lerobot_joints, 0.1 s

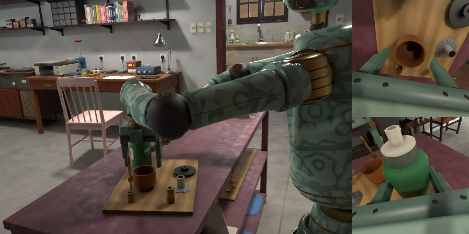R joints 94 -9 -129 44 -131 -33 -112, 619 195 85, 19 92 -33, 98 -21 -1, 69. L joints 89 53 -81 97 -133 110 118, 525 298 97, -2 0 -100, -94 -33 2, 90. Torso joints 239. Base. Camera -24 963 476, 52 -81 -27, -85 -52 -5
{"right_j1.pos": 94.1, "right_j2.pos": -8.9, "right_j3.pos": -128.9, "right_j4.pos": 44.4, "right_j5.pos": -130.6, "right_j6.pos": -33.1, "right_j7.pos": -111.5, "right_grip.pos": 63, "left_j1.pos": 89.0, "left_j2.pos": 53.4, "left_j3.pos": -81.2, "left_j4.pos": 97.4, "left_j5.pos": -132.7, "left_j6.pos": 109.8, "left_j7.pos": 117.6, "left_grip.pos": 82, "t1.pos": 239.3, "forward.pos": 0.0, "left.pos": 0.0, "turn_left.pos": 0.0}

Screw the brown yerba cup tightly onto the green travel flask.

{"right_j1.pos": 94.1, "right_j2.pos": -9.0, "right_j3.pos": -129.1, "right_j4.pos": 44.2, "right_j5.pos": -130.7, "right_j6.pos": -33.1, "right_j7.pos": -111.3, "right_grip.pos": 58, "left_j1.pos": 86.2, "left_j2.pos": 53.1, "left_j3.pos": -81.1, "left_j4.pos": 96.6, "left_j5.pos": -133.2, "left_j6.pos": 107.1, "left_j7.pos": 118.5, "left_grip.pos": 82, "t1.pos": 239.1, "forward.pos": -0.1, "left.pos": 0.0, "turn_left.pos": 0.0}
